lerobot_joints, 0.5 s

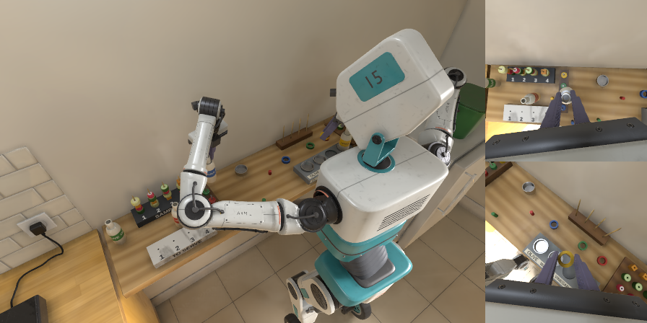R joints 128 51 -109 125 -76 67 -147, 420 -131 131, 30 24 -92, 63 -78 0, 39. L joints 127 70 -96 103 -83 105 -130, 443 397 210, 25 8 -96, 29 -96 0, 22. Torso joints 360. Base. Camera -282 566 921, 65 -28 -71, -43 -90 -4
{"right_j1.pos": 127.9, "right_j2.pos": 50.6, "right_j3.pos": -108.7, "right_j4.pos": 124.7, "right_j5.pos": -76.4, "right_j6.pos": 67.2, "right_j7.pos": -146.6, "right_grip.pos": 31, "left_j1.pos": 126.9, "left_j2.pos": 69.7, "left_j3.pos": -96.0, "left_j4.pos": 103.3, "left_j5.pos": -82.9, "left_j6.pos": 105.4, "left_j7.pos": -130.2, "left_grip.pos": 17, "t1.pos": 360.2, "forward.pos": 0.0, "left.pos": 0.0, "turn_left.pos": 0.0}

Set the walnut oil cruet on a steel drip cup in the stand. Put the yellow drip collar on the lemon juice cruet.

{"right_j1.pos": 133.1, "right_j2.pos": 68.6, "right_j3.pos": -107.7, "right_j4.pos": 124.3, "right_j5.pos": -73.2, "right_j6.pos": 80.1, "right_j7.pos": -157.2, "right_grip.pos": 0, "left_j1.pos": 124.2, "left_j2.pos": 57.1, "left_j3.pos": -95.1, "left_j4.pos": 109.4, "left_j5.pos": -77.5, "left_j6.pos": 98.2, "left_j7.pos": -120.6, "left_grip.pos": 0, "t1.pos": 360.5, "forward.pos": -0.1, "left.pos": 0.0, "turn_left.pos": 0.0}
